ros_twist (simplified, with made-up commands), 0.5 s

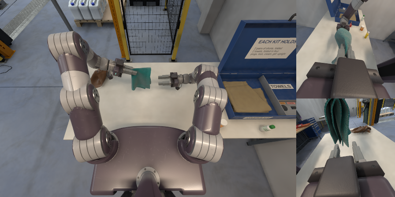R 509 -85 983, -1 100 -9, 100 1 -1, 42. L 487 80 1103, 1 -93 -37, -100 0 -1, 11. Base. Head 0 62. Camera 8 0 1662, 47 0 -88, 0 -100 0

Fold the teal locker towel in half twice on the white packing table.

right_twist: {linear: {x: -0.001, y: -0.001, z: -0.022}, angular: {x: 0.10, y: 0.00, z: 0.00}}
right_gripper: {position: 0.042}
left_twist: {linear: {x: 0.001, y: 0.000, z: 0.016}, angular: {x: -0.04, y: 0.00, z: 0.00}}
left_gripper: {position: 0.006}
cmd_vel: {linear: {x: 0.000, y: 0.000}, angular: {z: 0.000}}
head: {pan: 0.00, tilt: 0.00}
